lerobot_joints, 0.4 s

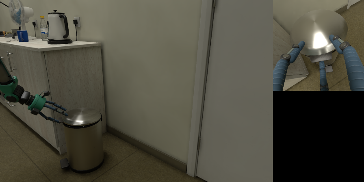R joints -48 73 58 22 -88 47 -64, 722 440 393, 73 -29 -63, -3 -92 39, 84. Torso joints 102. Camera 219 -648 924, 70 64 -32, 67 -74 -1
{"j1.pos": -47.7, "j2.pos": 73.3, "j3.pos": 57.8, "j4.pos": 22.3, "j5.pos": -87.5, "j6.pos": 46.9, "j7.pos": -64.5, "grip.pos": 66, "t1.pos": 101.5}

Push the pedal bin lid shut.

{"j1.pos": -47.9, "j2.pos": 76.3, "j3.pos": 56.2, "j4.pos": 21.1, "j5.pos": -88.1, "j6.pos": 47.2, "j7.pos": -64.4, "grip.pos": 65, "t1.pos": 101.8}
